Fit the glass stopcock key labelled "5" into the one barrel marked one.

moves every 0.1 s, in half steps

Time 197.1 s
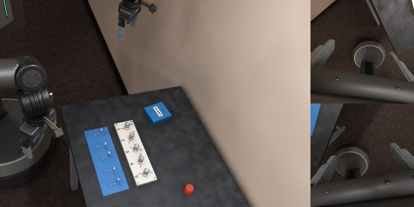C548 R452716380500600500461500408110e394640364 L510688503500600500461500408110e469618550

R500500500500500500491
R503502501499498498500
R508504502500494496482e498496501
R519508506502490492500e496492502
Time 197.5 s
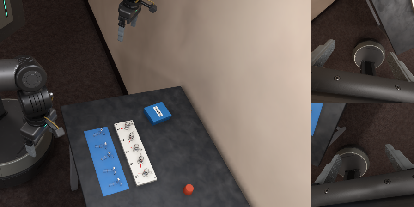C548 R453717380502600500464501407092e394640364 L510688503500600500461500408110e469618550

R529512507502484487491e496492502
R537518510502478483500e495502496
R543522513503474480491e497514490
R547526511504472478500e498522488
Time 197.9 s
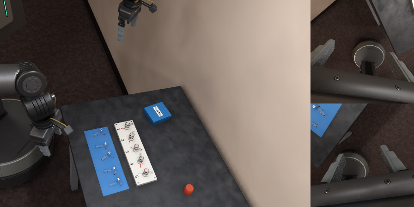C548 R461721383514599504481506402074e394640363 L510688503500600500461500408110e469618550

R550526512503470476491
R548524513503470476500
R549522515504470478491
R548522513504472478500
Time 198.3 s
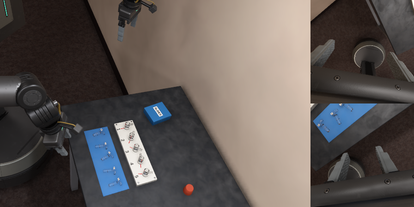C548 R472726385529595511504510401055e394646361 L510688503500600500461500408110e469618550

R549524515503470476491
R549524515503470476500
R549522515504472478491
R546522514504472478500
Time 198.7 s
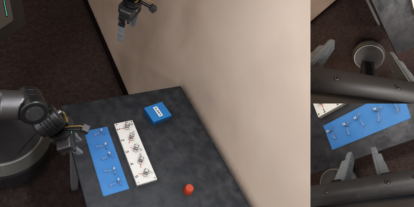C548 R482732388540589520527510404037e395653359 L510688503500600500461500408110e469618550

R547522516503470476491
R547522516503470476500
R545522517504470478496
R544522515504472478500
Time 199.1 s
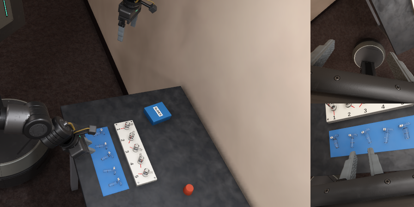C548 R491736391548582531546506412024e398661360 L510688503500600500461500408110e469618550

R544524515504474478500
R544528515504478482500
R542534514501482486500e531532520
R536536512502488490500
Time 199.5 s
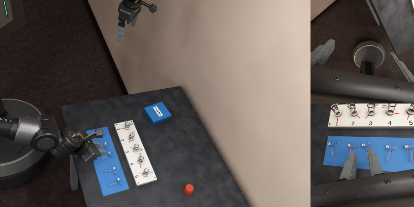C548 R501743395552574542562500422024e403669363 L510688503500600500461500408110e470618550

R530538509
R522530507
R515520503499500498500
R508512502
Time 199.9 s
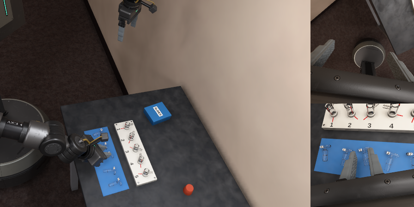C548 R505749396553573543563500423024e408675367 L510688503500600500461500408110e470618550

hold
hold
hold
R500508500
R499516498
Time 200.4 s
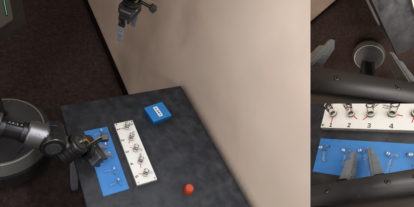C548 R506750396553573543563500423024e408676367 L510688503500600500461500408110e470618550

R499524498
R499528498
R500526500
R500520500
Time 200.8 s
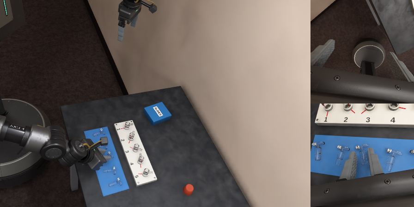C548 R506755396553573543563500423024e409679368 L510688503500600500461500408110e470618550

R500514500
R498508501
R498504501
hold
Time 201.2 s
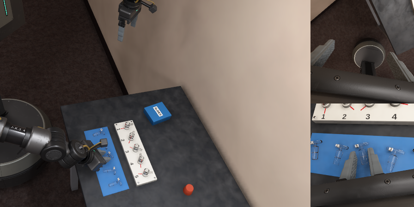C548 R505757396553573543563500423024e409681369 L510688503500600500461500408110e470618550

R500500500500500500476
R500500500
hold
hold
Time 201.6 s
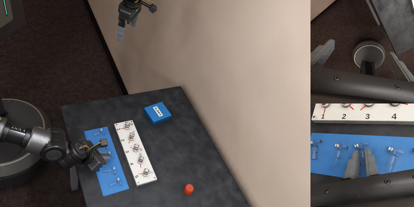C548 R505757396553573543563500423012e409681369 L510688503500600500461500408110e470618550

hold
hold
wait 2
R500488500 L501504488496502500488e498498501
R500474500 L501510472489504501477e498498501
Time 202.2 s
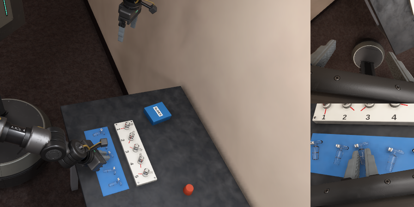C548 R505756396553573543563500423012e409680368 L510689501500600498460498408098e470618550

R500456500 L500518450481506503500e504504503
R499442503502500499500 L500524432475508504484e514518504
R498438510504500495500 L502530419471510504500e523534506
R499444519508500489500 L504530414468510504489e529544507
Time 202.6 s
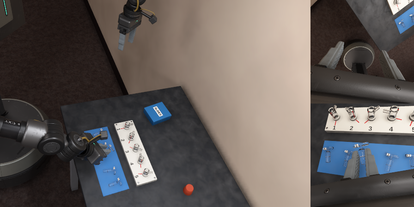C548 R505744397555571544563500422013e407674366 L510694486496598480455480413069e472621550

R497454533513502482500 L502530410466510504500e530550505
R493464542517502477500 L500530411466510504488
R491470548520500474500 L503530412467510502500
R493470551521502471500 L504528414467510502489
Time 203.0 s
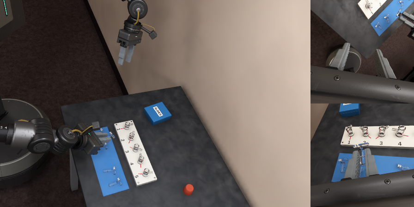C548 R504737406566555551562498422012e399677360 L511700468491591459450460423045e478632549

R492470552522502470500 L504528414466512504500
R492470552522502470500e472542486 L501528413466512504489
R491470550522502470500e477542492 L501528413466510504500
R491470550521502471500e480550497 L501526413466510504492
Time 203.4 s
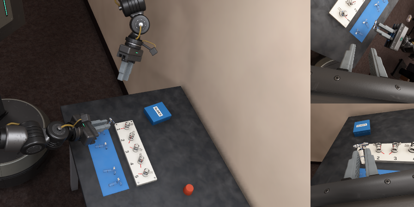C548 R502730417576531556560498420012e394686357 L511706450484578440446442439023e483645545

R490470549521502471500e486556503 L500528416466510504500
R491474543520502474500 L499530421470510503500
R493480533515500481500 L494530433476508502500
R494486523510500485500 L485530447483504502500
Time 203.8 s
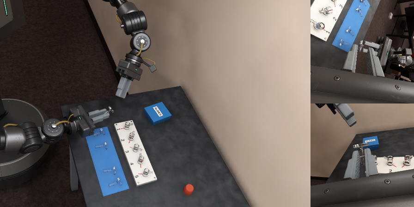C548 R501725425580511558559498419012e391696358 L510713434478565427444431455021e485659538

R497492511 L485524467
L487518484496500500500
hold
L497502499
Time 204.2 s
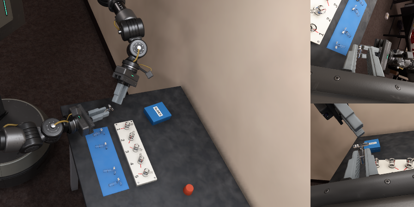C548 R500724426581509558559498419012e391698358 L508716431477563426444429458021e485664536

hold
hold
L496506497497498504500
L494514497495498507500
L490522494492498511500
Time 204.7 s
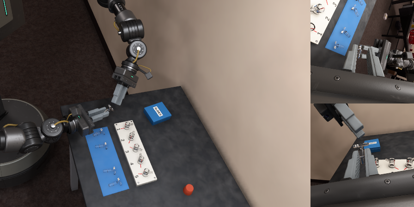C548 R500725426581509558559498419012e391698358 L507717430476561424446427458021e486666536

L488524490491498514500
L485520490494500510500
L486514491496500505500
L489508492
